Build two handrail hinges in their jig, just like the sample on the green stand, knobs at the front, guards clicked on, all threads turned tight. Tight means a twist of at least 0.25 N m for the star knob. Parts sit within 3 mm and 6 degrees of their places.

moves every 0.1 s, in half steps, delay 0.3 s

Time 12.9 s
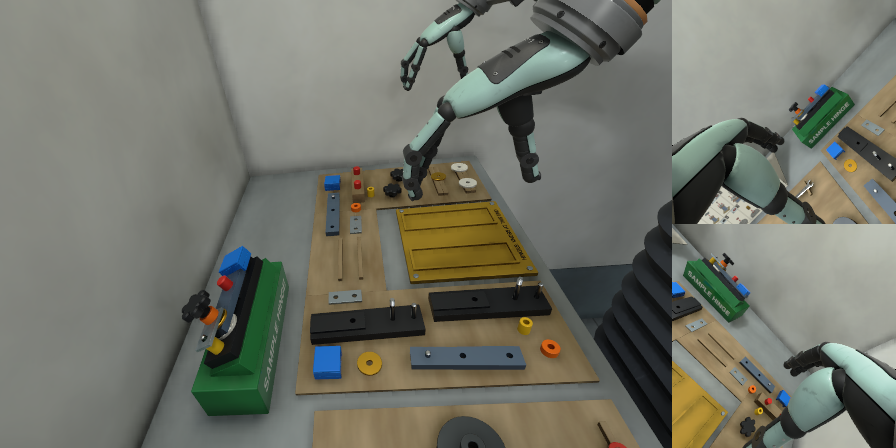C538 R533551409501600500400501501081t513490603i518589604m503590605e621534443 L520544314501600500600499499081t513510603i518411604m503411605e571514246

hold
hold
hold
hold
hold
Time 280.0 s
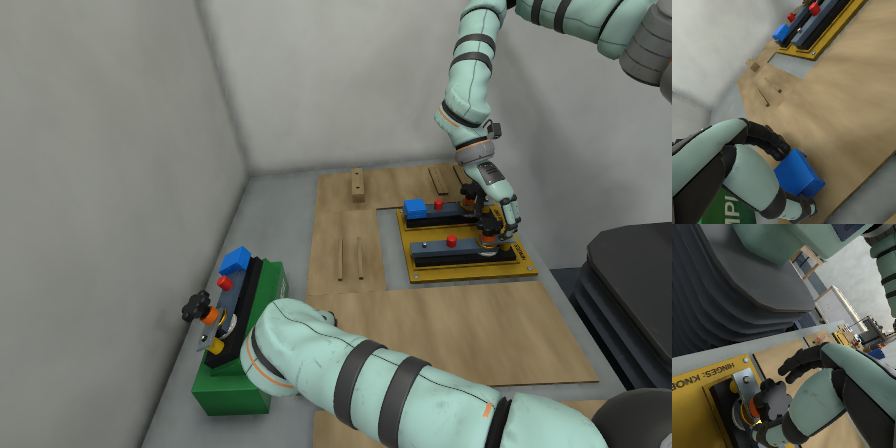C538 R555605375500600500545500411057t513505604i520574605m506574605e573522448 L481621323499600500496500400053t513494605i520428605m505428605e540565266

R501498501501398501500e442500434
R501496501501398501500
R501496501501398501500
R501498501501398501500e462496434
R501498501501398501500
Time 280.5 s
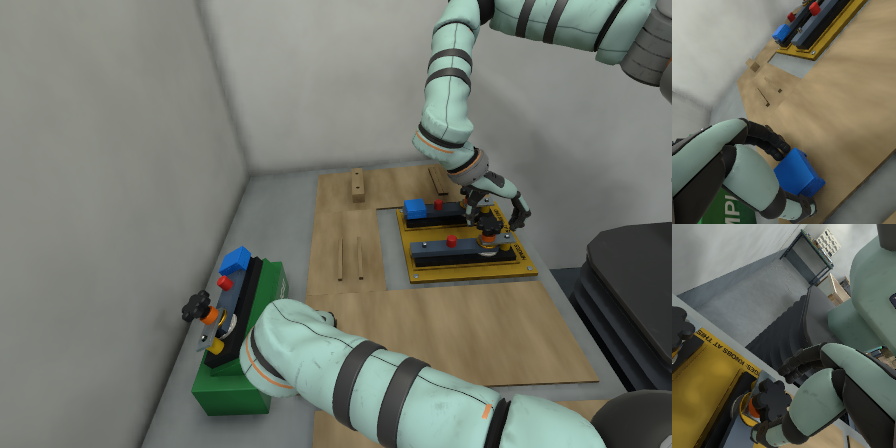C538 R556605376500600499599500488057t513505604i520574605m506574605e556524433 L480621323499600500496500400053t513494605i520428605m505428605e541565266

R499496501501398501500
R500498500501398501500
R500498500501402501500
R500496500501420501500
R500496500499444501500
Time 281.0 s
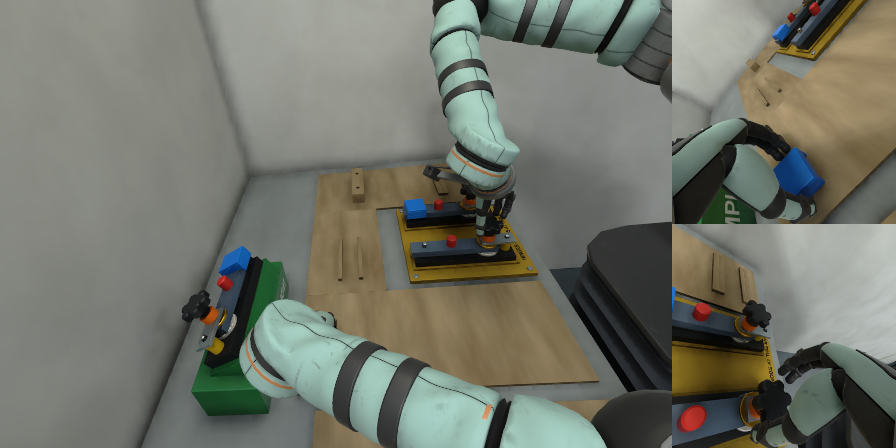C538 R555605376501600499565500576057t513505604i520574605m506574605e547523417 L480621323499600500496500400053t513494605i520428605m505428605e541565266

R500498500499470501500
hold
hold
hold
Rt500506500i500494500m500495500
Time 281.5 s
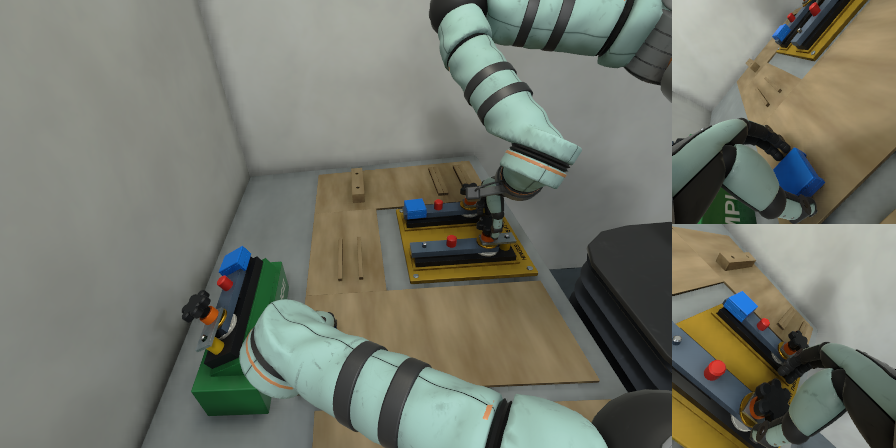C538 R554605376500600499506501600057t513505604i520574605m506574605e544524413 L480621323499600500496500400053t513494605i520428605m505428605e541565266

R503498500500502500500
R503498500500504500500t500506500i500494500m500495500
Rt500505500i500495500m500495500
Rt500504500i500495500m500495500
Rt500504500i500495500m500495500
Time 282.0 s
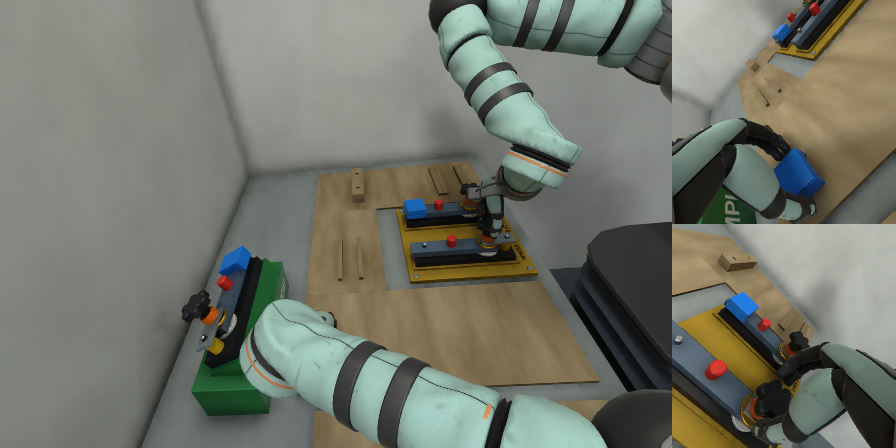C538 R555605376500600499506501600048t513509604i520569605m506570605e544525413 L480621323499600500496500400053t513494605i520428605m505428605e541565266

R503498500500502500500t500504500i500495500m500495500
Rt500499500i500496500m500496500
Ri500501500m500498500
R501498499500504500500t501509499i499497500m499497499
R503498497500522500500t501519497i499492499m499493498
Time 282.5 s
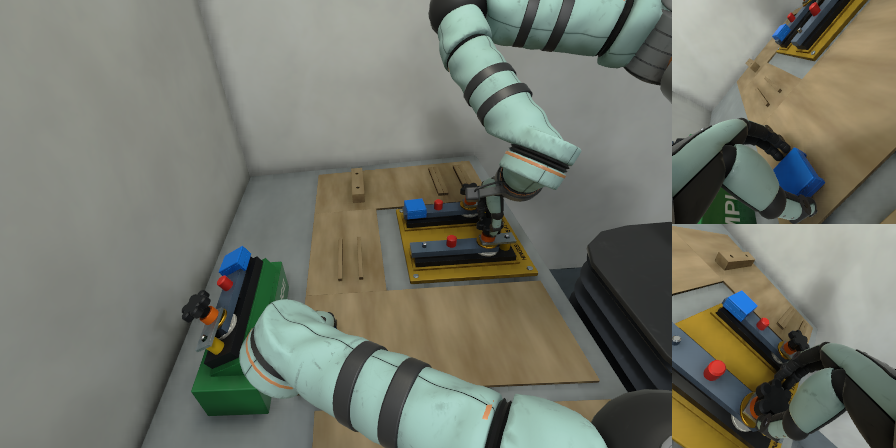C538 R555605376500600499508501600037t513513604i520563605m506563605e544525413 L480621323499600500496500400053t513494605i520428605m505428605e541565266

R504498499500548500500t502522495i499490498m499491497
R506498500500578500500t502521496i499488498m500489497
R506498500500600500500t502521495i499488497m500488497
R504498499500608500500
R504498499500610500500t502523494i498487497
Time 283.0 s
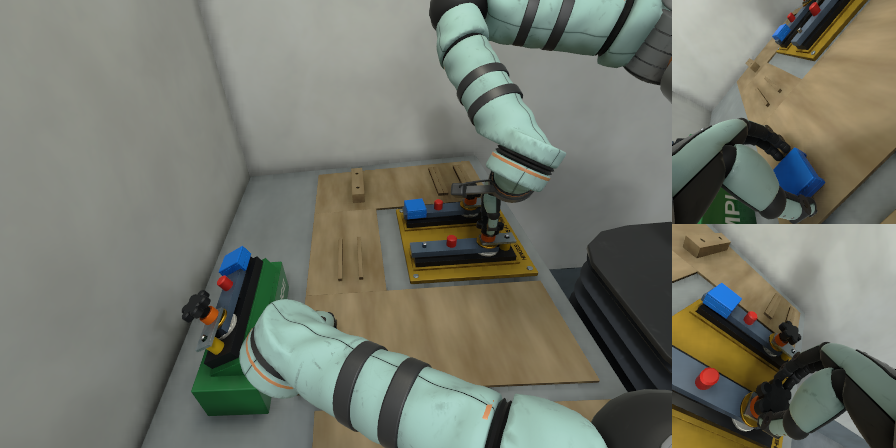C538 R555606376500600499533501594034t513516604i520562605m505562605e545524413 L480621323499600500496500400053t513494605i520428605m505428605e541565266

R504498499500610500500t502524494m499488496
R503498497499610499500
R503498497499610499500e544500563
R501498496500610500500
R501498496500610500500
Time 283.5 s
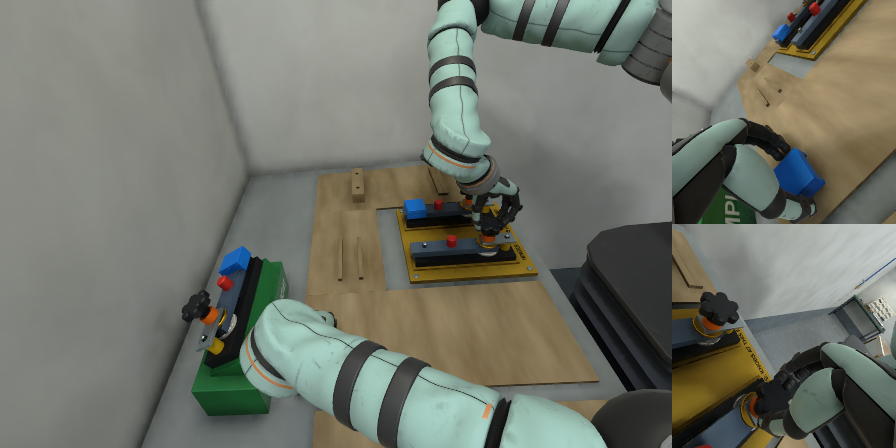C538 R556606376500600500598500519033t512516604i520561605m506561605e551524425 L480621323499600500496500400053t513494605i520428605m505428605e541565266

R501498496500610500500
R501498496500610500500e566490551
R500498497500606500500
R500498497499586501500
R500498497497562500500
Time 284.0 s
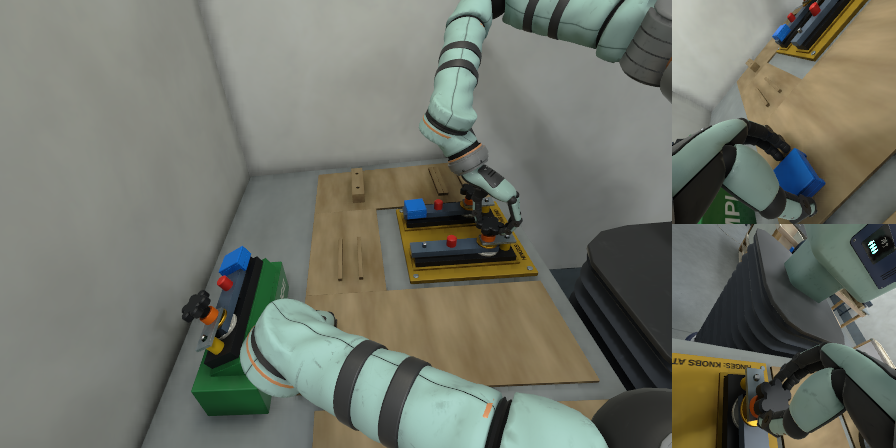C538 R556606375500600500564500423033t513516604i519561605m506561605e566524444 L481621323499600500497500400053t513494605i520428605m505428605e541565266

R501498496497532500500
R501498496500510500500
hold
hold
Rt501518496i500490498m499492498
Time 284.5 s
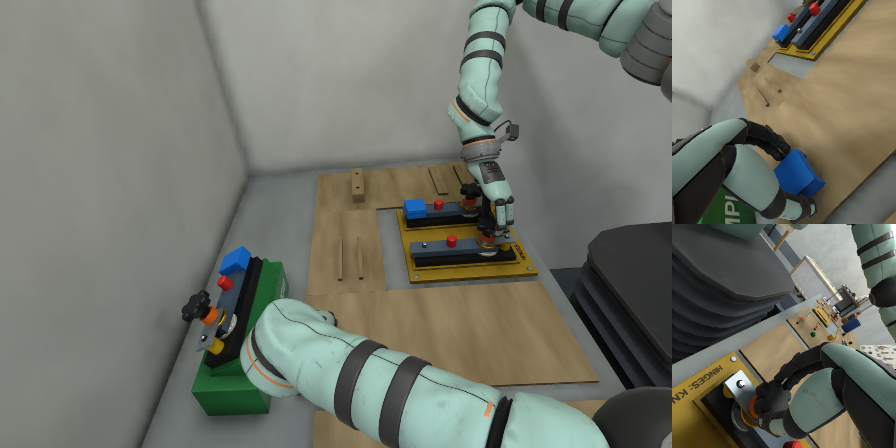C538 R555606375500600499510499400033t513516605i519561605m506560605e579521451 L481621323499600500497500400053t513494605i520428605m505428605e541565266

Rt500506499i500497499m500497499
Rt500499500i500501500m500501500
Rt500499500i499501500m500501500
Rt500499500i499502500m500502500
Rt500499500i500502500m500502500
Rt500496500i500506500m500506500
Rt500490500i500511500m500511500
Ri500509500
Rt500495500
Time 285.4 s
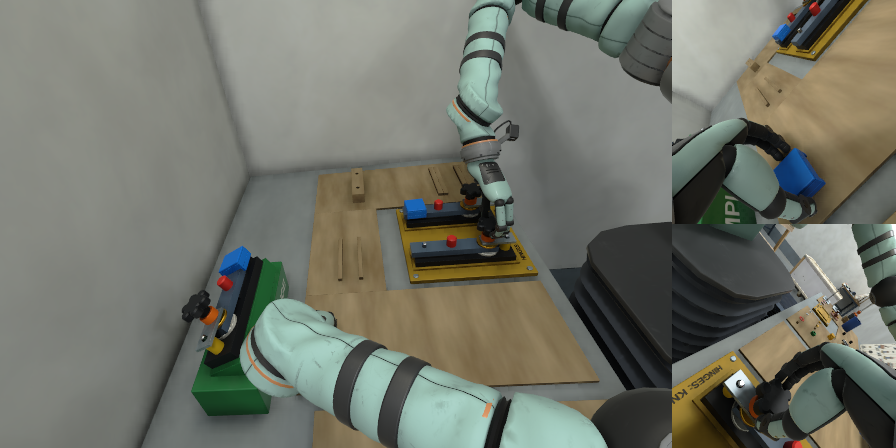C538 R555606375500600500510500400039t513512605i519564605m506563605e578521451 L480621323499600500496500400053t513494605i520428605m505428605e541565266

hold
hold
R501496499500496500500t500501500
R503496500500478500500
R503496500501456501500e475510488
R504496499501430501500
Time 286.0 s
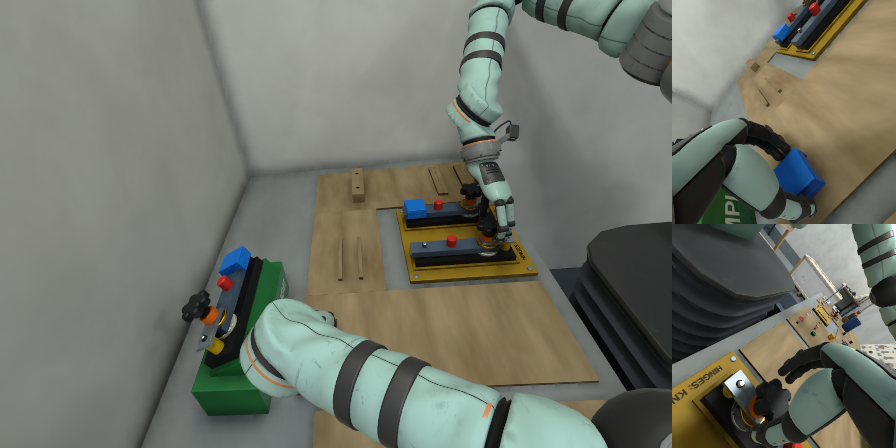C538 R555606375500600500510500401058t513504605i519574605m506574605e578521451 L480621323499600500496500400053t513494605i520428605m505428605e541565266

R504496499500408500500e440512461
R504498499500398500500
R501498499500396500500e430508442
R503496500500396500500
R504496501501398501500
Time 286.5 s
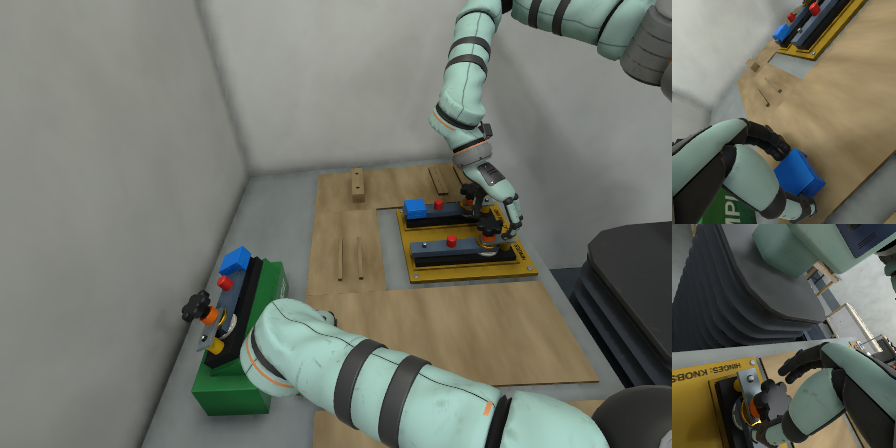C538 R556605375500600500558500418057t513504605i519574605m506574605e570523446 L481621323499600500497500400053t513494605i520428605m505428605e541565266

R501498501501398501500e446498433
R500498503501398501500
R500496500501398501500
R500496500501398501500
R500498503501398501500e473496440
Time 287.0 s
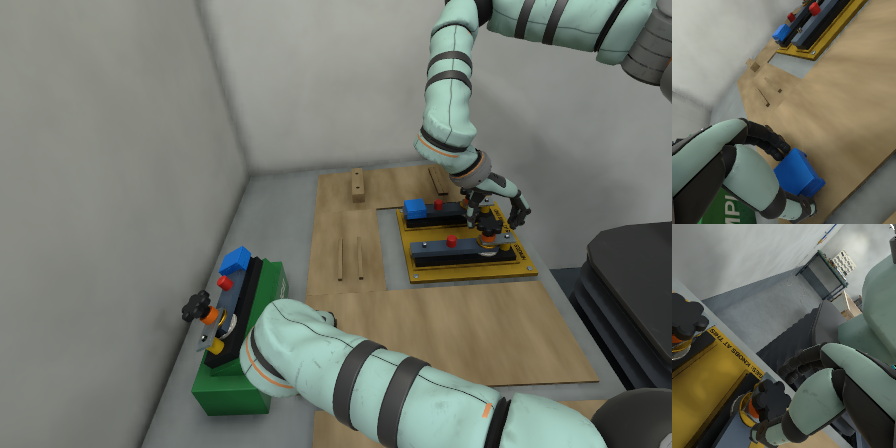C538 R556606376500600499600500503057t513504605i519574605m506574605e554525430 L481621323499600500496500400053t513494605i520428605m505428605e541565266

R500498500501398501500
R500496500501398501500
R500496500500402503500
R500498500500420503500
R501498499500444500500
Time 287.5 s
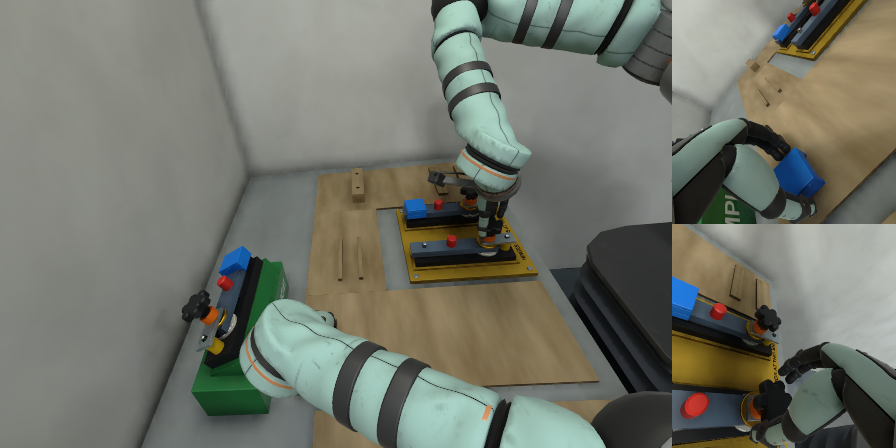C538 R555606376501600499553500585057t513504605i519574605m506574605e546524416 L480621323499600500496500400053t513494605i520428605m505428605e541565266

R503498500500470500500
hold
hold
hold
R501498499500504500500t500504500i501495500m500495500
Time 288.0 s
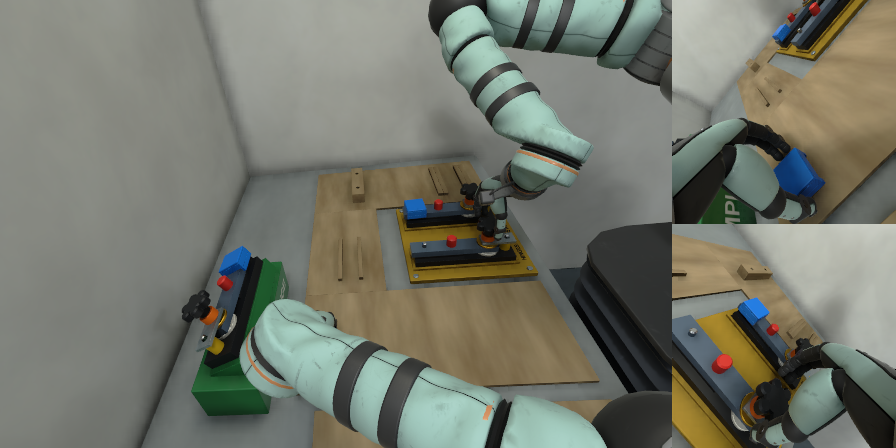C538 R555605376500600499490501599057t513504605i519574605m506574605e544525412 L480621323499600500496500400053t513494605i520428605m505428605e541565266

hold
R503498500500504500500t500504500i500495500m500495500
R503498500500504500500t500504500i500495500m500495500
R503498500500504500500t500504500i500495500m500495500
R503496500500504500500t500504500i500495500m500495500
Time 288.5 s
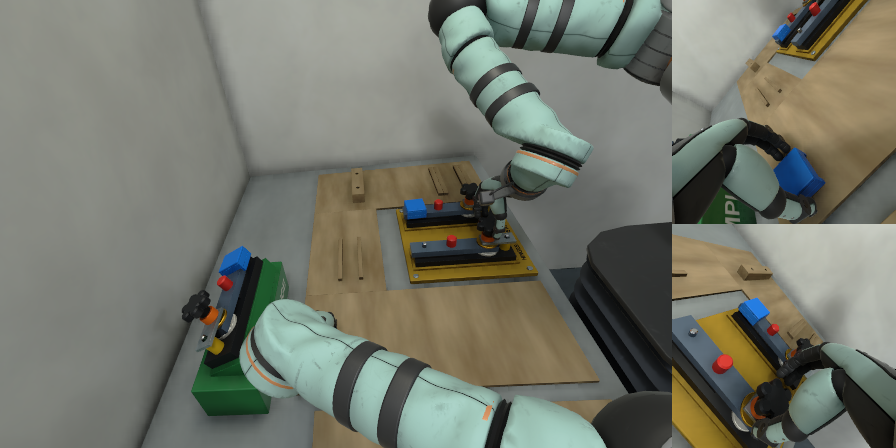C538 R555606376500600499492501600050t513507605i520570605m506570605e544525412 L480621323499600500496500400053t513494605i520428605m505428605e541565266

Rt500504500i500495500m500495500
R501498499t500504500i500495500m500495500
Rt500504500i500495500m500495500
R501498499500504500500t500504499i500498499m500498499
R501498499500522500500t501514498i499494499m499494498
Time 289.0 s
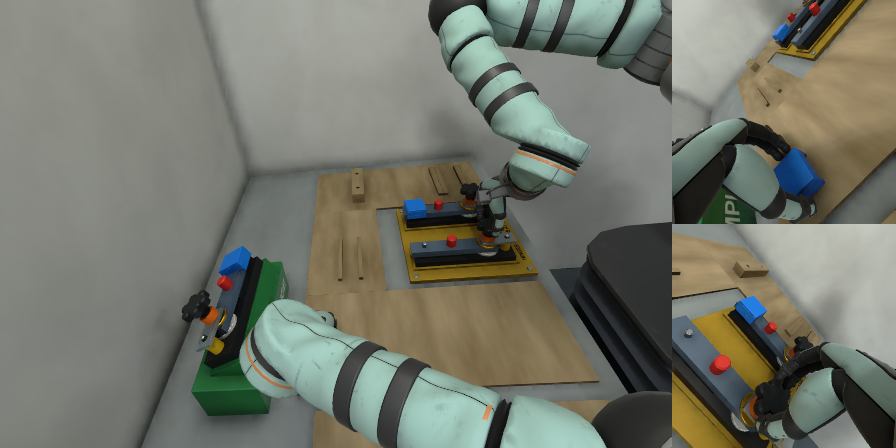C538 R555606376500600499495501600038t513513605i520563605m506563605e544525412 L480621323499600500496500400053t513494605i520428605m505428605e541565266

R503498500500544500500t502523494i499490497m499490496
R504498499500572500500t503524494i498488497m499488496
R504498499500594500500t502518496i499490498m500490497
R506496500500600500500t502516497m500491498
R504496499500602500500t502518496i499489498m500490497
R504498499500602500500t502521495i499488498m499489497
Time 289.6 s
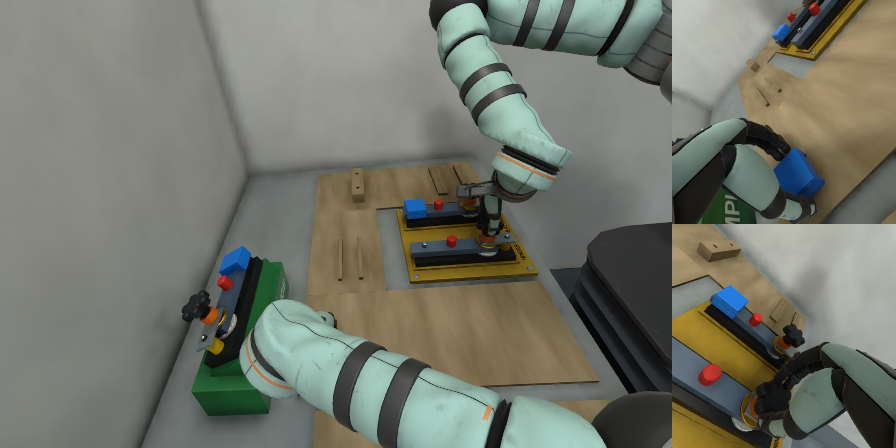C538 R555606376500600499528501596033t513516604i520562605m505561605e545524413 L480621323499600500496500400053t513494605i520428605m505428605e541565266

R504498499500602500500
R503498497500602500500t502524494i498487497m499488496
R503498497500602500500
R503498497500602500500
R501498496499602499500i499487497e553498560
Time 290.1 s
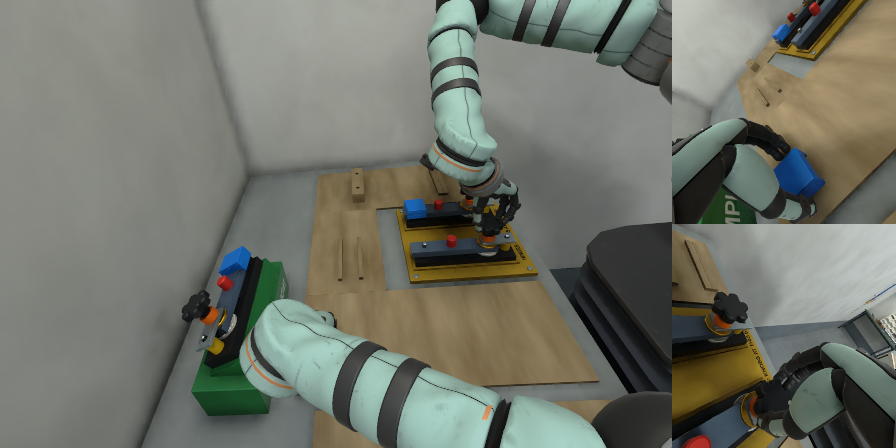C538 R556606376500600500595500531033t513515604i520561605m506561605e550524425 L480621323499600500496500400053t513494605i520428605m505428605e541565266

R501498496499600499500
R501498496500602500500
R500498497500602500500
R500498497499598501500e557484534
R500498497499580501500
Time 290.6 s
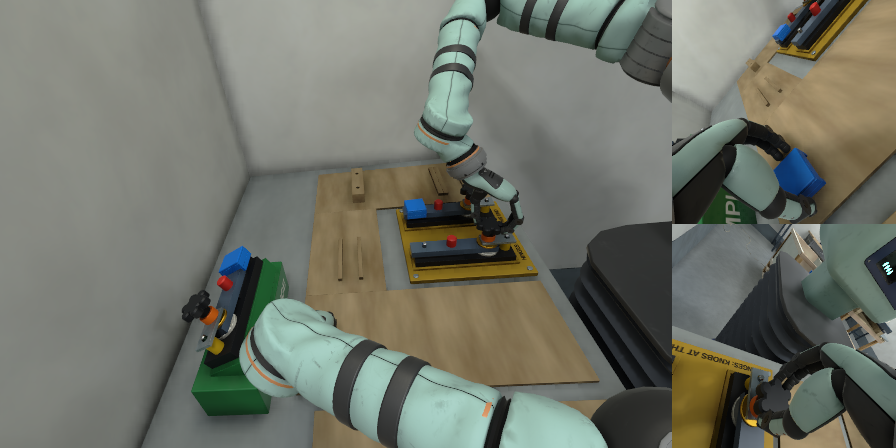C538 R556606375500600500579500438033t513515604i520561605m506560605e564524442 L480620323499600500497500400053t513494605i520428605m505428605e541565266

R500498497500556500500
R501498499500530500500
hold
R503498497
hold
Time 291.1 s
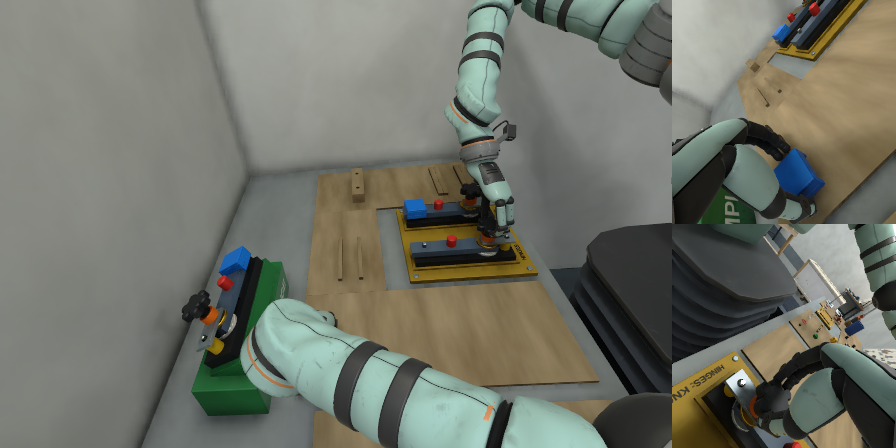C538 R555606375500600500510500400033t513515604i520561605m506560605e578520451 L481620323499600500496500400053t513494605i520428605m505428605e540565265

Rt502518496i499490498m499491498
Rt501506499i500497499m500497499
Rt500499500i500501500m500501500
Rt500499500i500501500m500501500
Rt500499500i500502500m500502500
Rt500499500i500502500m500502500
Rt500495500i500506500m500506500
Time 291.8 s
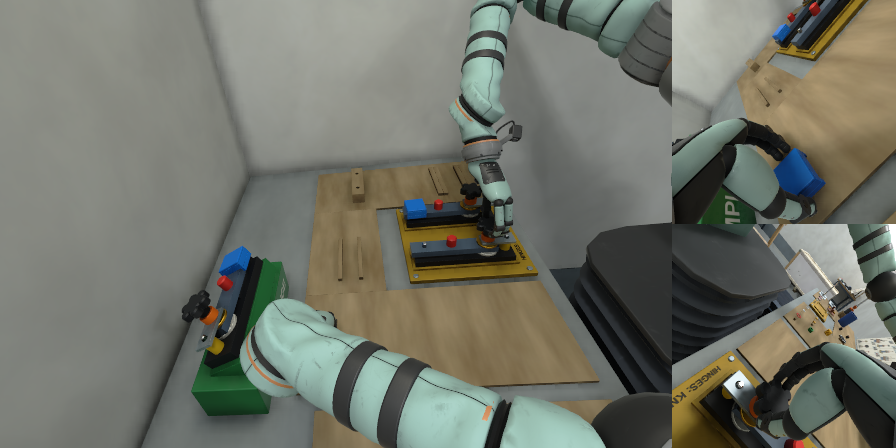C538 R555606375500600500505500400036t513513604i520562605m506562605e579520451 L480621323499600500496500400053t513494605i520428605m505428605e540565265

Rt500490500i500510500m500511500
Rt500492500i500509500
hold
Rt500499500
hold
R501496499500496500500
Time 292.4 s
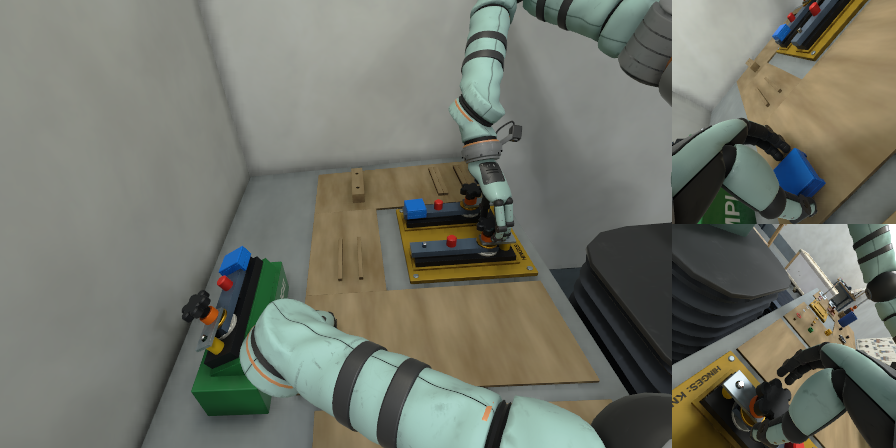C538 R555606375500600499505499400056t513504605i520573605m506573605e579520451 L480621323499600500496500400053t513494605i520428605m505428605e540565265

R501496499500478500500
R504496499499456499500
R503496500496430499500
R503496500494408497500e440520469
R503496500492398497500
R503496500492398500500
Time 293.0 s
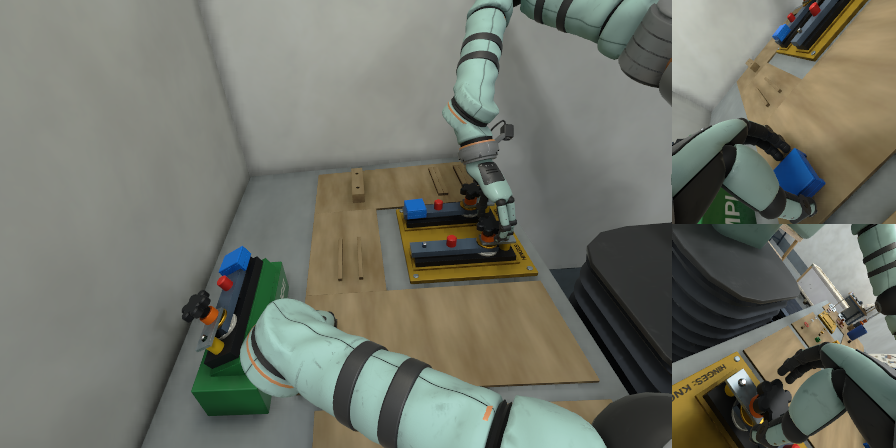C538 R555606375501600499523499403057t513504605i520574605m506574605e577522450 L481621323499600500497500400053t513494605i520428605m505428605e540565265

R503498500493398501500e435510441
R501498501494396503500
R501498501496398507500
R501498501496398507500e454498441
R501498501498398507500
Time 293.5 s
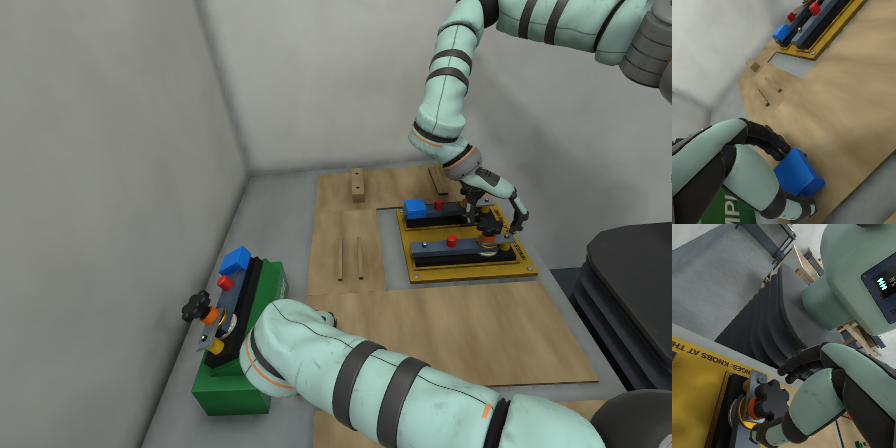C538 R556606376505600494592493460057t513504605i520574605m506574605e561527439 L480621323499600500497500400053t513494605i520428605m505428605e541565266

R501498501500398508500
R500496500498398510500
R500496500500398508500
R500496500503398509500
R500498500503402509500
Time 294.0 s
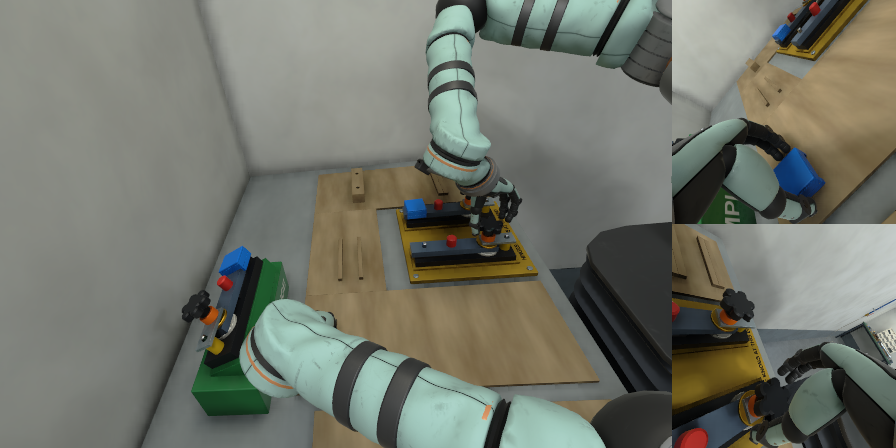C538 R555606376505600495584499554057t513504605i520574605m506574605e549527424 L480621323499600500496500400053t513494605i520428605m505428605e541565266

R501498499503422506500
R501496499504444504500
R501498499503470503500
hold
hold
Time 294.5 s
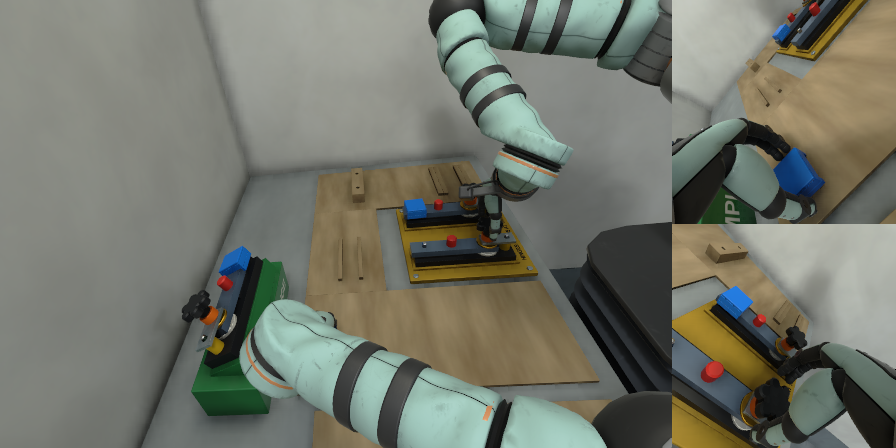C538 R555606376501600499508501600057t513504605i520574605m506574605e545527415 L480621323499600500496500400053t513494605i520428605m505428605e541565266

hold
Rt500505500i500495500m500495500
R503498500500502500500
R503498500500504500500i500495500m500495500
R503498500500504500500t500504500i500495500m500495500
R501498501500504500500t500504500i500495500m500495500
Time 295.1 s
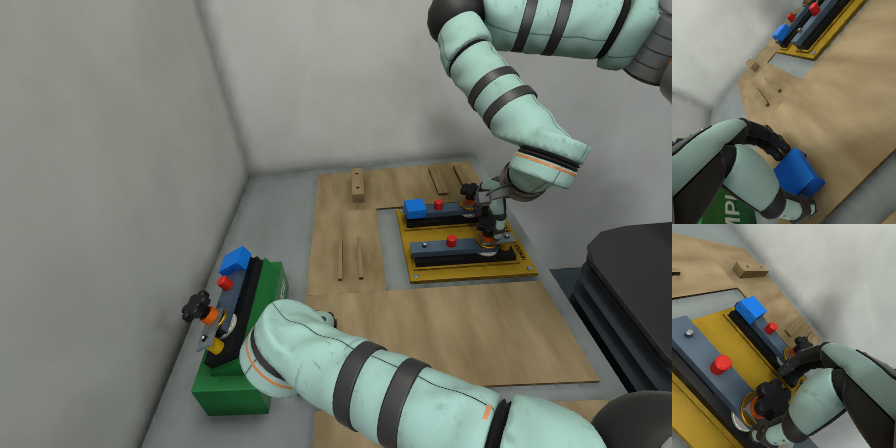C538 R555606376500600500495500600053t513506605i520571605m506572605e544527413 L480621323499600500496500400053t513494605i520428605m505428605e541565266

Rt500504500i500495500m500495500
Rt500504500i500495500m500495500
R501496499499502501500t500504500i500495500m500495500
Rt500499500i500495500m500495500
R503498500500504500500t500504499i499498499m500498499
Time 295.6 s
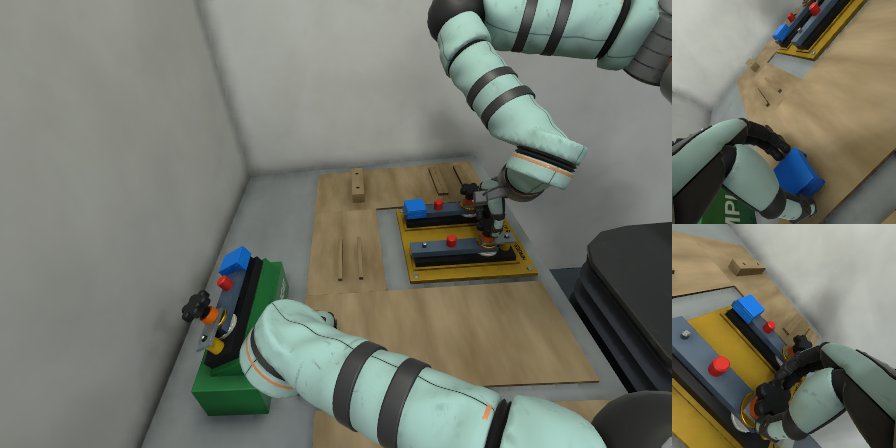C538 R555606376500600500498500600040t513512605i520564605m506564605e544527414 L480621323499600500496500400053t513494605i520428605m505428605e541565266

R504498499500524500500t501514498i499494499m499494498
R503498497500548500500t502524495i499490498m499491497
R504496499500578500500t503525494i499489497m499489496
R506496500500602500500t504525494i498486497m499486496
R504498499500612500500
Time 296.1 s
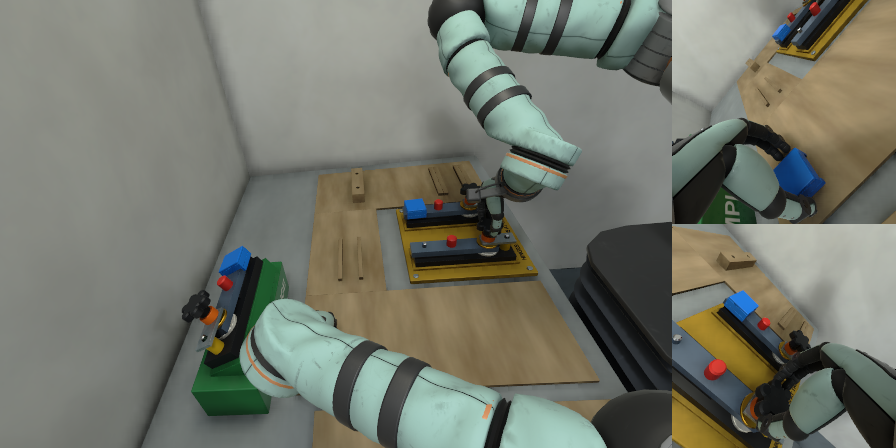C538 R555606376500600499511501599035t512514604i520561605m505562605e544527414 L480621323499600500496500400053t513494605i520428605m505428605e541565266

R504496499500612500500
R503496497500612500500
R504498496499614499500e537500562
R504498496499614499500
R501498496500612500500t509525493i499490497m500486495
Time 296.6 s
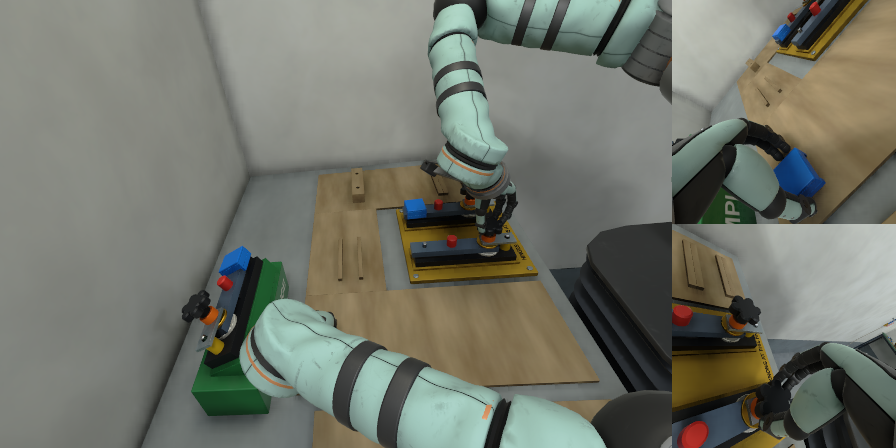C538 R555606376500600500589500546033t510515604i520560605m505561605e548526422 L480621323499600500496500400053t513494605i520428605m505428605e541565266

R503498497500612500500
R503496497499610501500t513524494m500486495e567496566
R501496499499590501500
R503496497500566500500t518524494i496490497
R503496497500536500500
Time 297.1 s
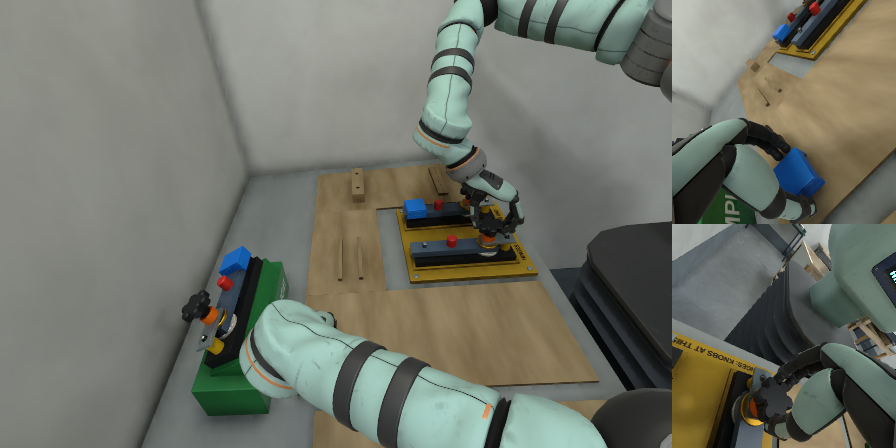C538 R556606375500600500583500445030t504516604i521557605m506562606e561526440 L480621323499600500497500400053t513494605i520428605m505428605e541565266

Rt521523494i496488497
hold
hold
Rt512512498i497494498m500494498 Lt500495500i500506500m500505500
Rt499500500i499500500m500501500
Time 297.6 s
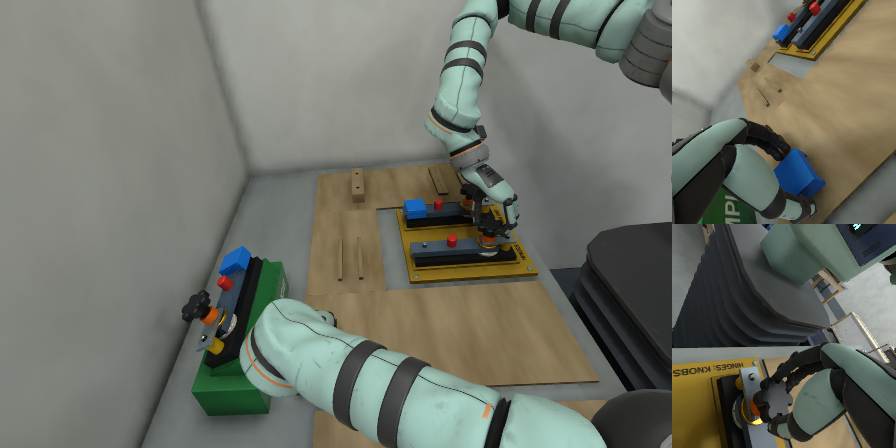C538 R555606375500600500556499417028t502518603i523558605m505559605e571525447 L480621323499600500497500400053t513494605i520428605m505428605e541565266

Rt499499500i499501500m500502500 Lt500495500i500506500m500505500
Rt500498500i499502500m500502500 Lt500496500i500505500m500505500
Rt502498500i500502500m500503500 Lt500496500i500505500m500505500
Rt502497500i500503500m500503500 Lt500496500i500505500m500505500
R501496499500502500500t507492501i499509500m500509500 Lt500501500i500499500m500505500
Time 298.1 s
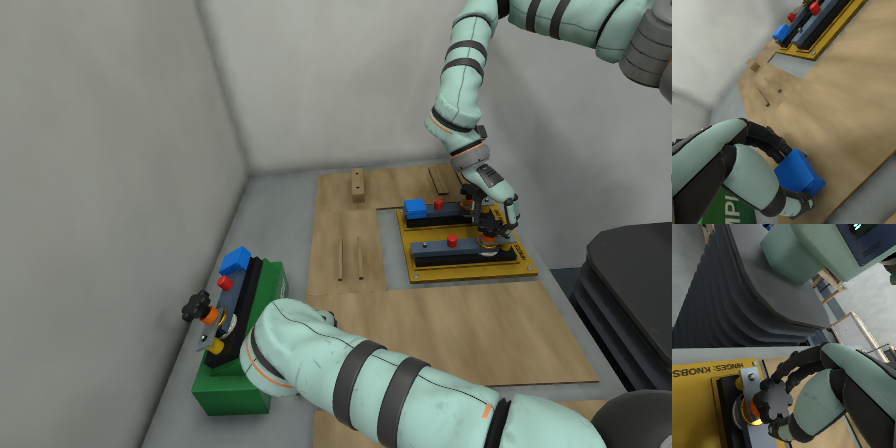C538 R555606375500600500555499417031t500516603i523559605m505560605e571525447 L480621323499600500496500400043t513489605i520434605m505433605e541565266

Rt511487501i499515500m500512500 Lt500495500i500501500m500501500
Rt513488501i497512500 Lt500489499i500503500m500502499
Rt507495501i497505500 Lt501484497i499506499m500504498
Rt502500500i498500500 Lm500506498
Rt499503500 Lt501486498i499508499m500508498
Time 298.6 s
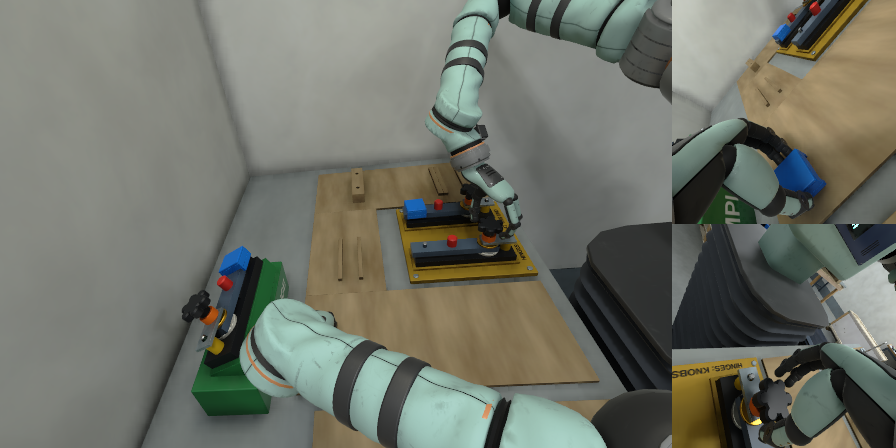C538 R555606375500600499554499416053t508506604i523572605m505571605e571525447 L480621323499600500496500400039t513488605i520436605m505437605e541565266

R503492497
R504484499t500501500 Li500509499
R499476501501504501500 L508490503i500508499
R490470507500508500500 L515480510
R474474519500520500500 L526476527
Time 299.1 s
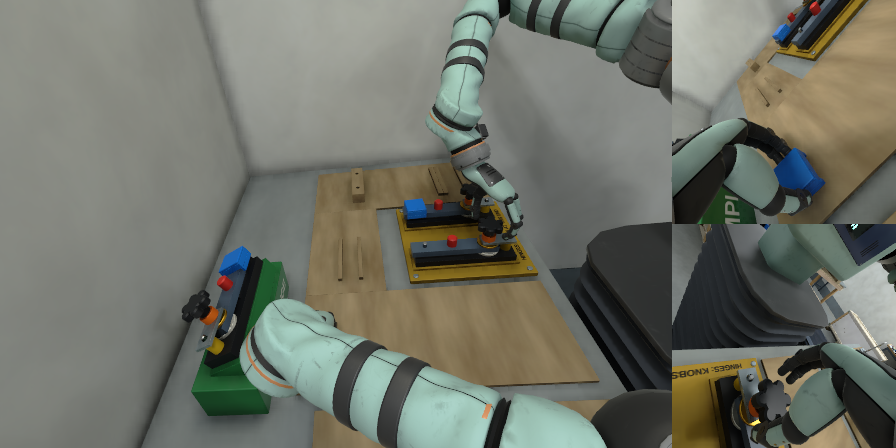C538 R556605375500600499554499416057t512505604i520574605m505574605e571525448 L480621323499600500496500400037t513486605i520437605m506437605e541565266

R453486534500536500500e524488510 L546476550
R433494548500550500500e527492513 L564476572
R414498561500564500500 L579476588501498499500
R404498570501572501500 L586474598
R401498573501574501500 L587474599
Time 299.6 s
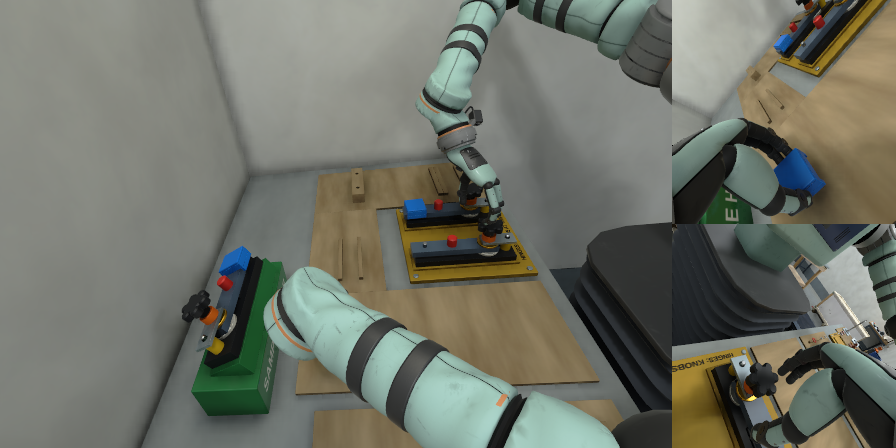C538 R547600381500600499536499407057t513505604i520574605m505574605e577521450 L488616332499600500497500400037t513487605i520437605m506437605e540565263

R400496572501576501500 L587474599e495480547
R400496569501576501500 L586472598501498499500e496476557
R400498569501574501500 L582474591e497482561
R398500570501574501500 L573478582
R405498566501570501500 L558492563
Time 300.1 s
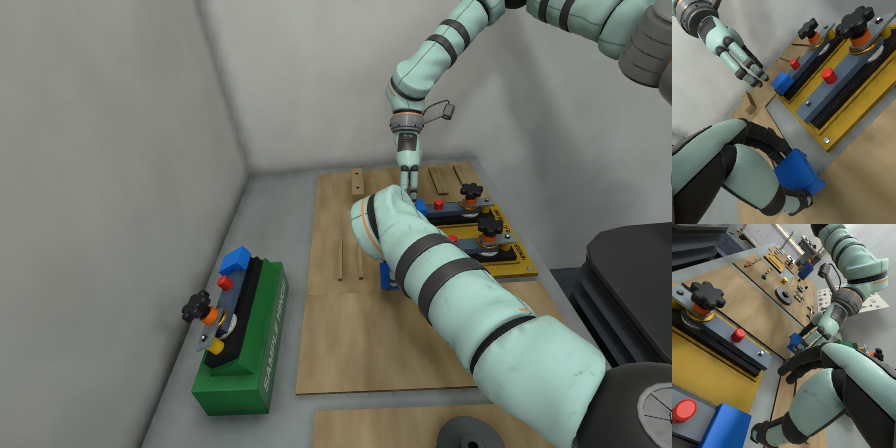C538 R520600401501600499468499405057t513505604i520574605m505574605e582522453 L511610359499600500498500400037t513487605i520437605m506437605e539562268

R418496556501562501500 L536514537
R437500541503548503500 L518520516
R461506523503530503500 L508508503
R481508510501516501500
hold
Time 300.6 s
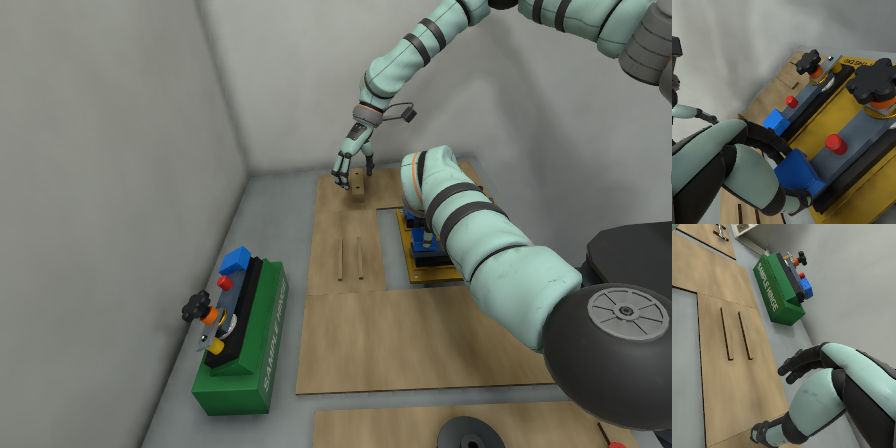C538 R495601419501600498418500442057t513505604i520574605m505574605e576521450 L526610376500600500499500400037t513487605i520437605m506437605e540559281

hold
Lt502485498i499507499
hold
hold
hold
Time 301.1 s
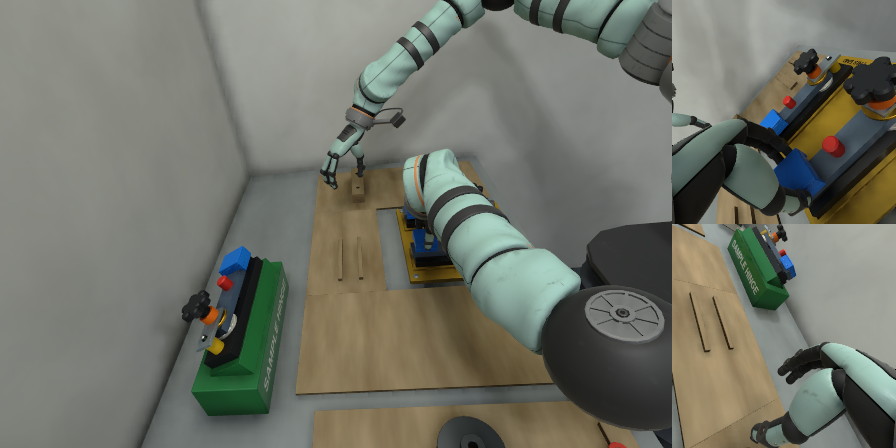C538 R491602422500600499413500451057t513505604i520574605m505574605e573521448 L526610377500600500498500400037t513487605i520437605m506437605e540560282

R501496496 L500498497
hold
hold
hold
L503498497499502499500
